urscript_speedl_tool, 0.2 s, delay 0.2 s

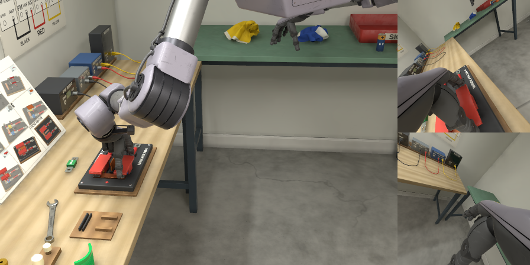R 317 521 1735, 0 100 0, -64 0 77, 96, tips 15 -12 123, 26 105 124, 5 106 125, -16 106 122, -40 102 103. L -223 653 1100, 6 100 0, -10 0 -100, 86, tips 14 4 125, 25 -96 127, 5 -97 125, -12 -43 56, -28 -40 51. Base. Camera 704, -1 46 89, 100 3 0

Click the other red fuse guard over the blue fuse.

speedl(in_tool([0.000, 0.000, 0.000, 0.00, 0.00, 0.00]), a=5) # right
rq_move(0) # right
set_thumb([0.000, 0.000, 0.000]) # right
set_index([0.000, 0.000, 0.000]) # right
set_middle([0.000, 0.000, 0.000]) # right
set_ring([0.000, 0.000, 0.000]) # right
set_little([0.000, 0.000, 0.000]) # right
speedl(in_tool([0.001, -0.001, 0.014, 0.00, 0.00, 0.00]), a=5) # left
rq_move(68) # left
set_thumb([0.000, 0.000, 0.000]) # left
set_index([0.000, 0.000, 0.000]) # left
set_middle([0.000, 0.000, 0.000]) # left
set_ring([0.000, 0.000, 0.000]) # left
set_little([0.000, 0.000, 0.000]) # left
set_base([0.000, 0.000, 0.00])
